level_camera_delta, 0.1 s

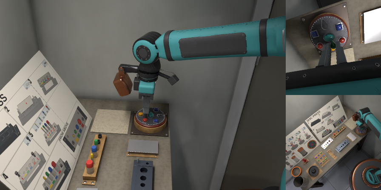R 29 545 764, -1 100 0, -11 0 -99, 13. Camera 619, 2 54 84, 100 -3 0

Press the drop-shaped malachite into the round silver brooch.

R539505504500496499487
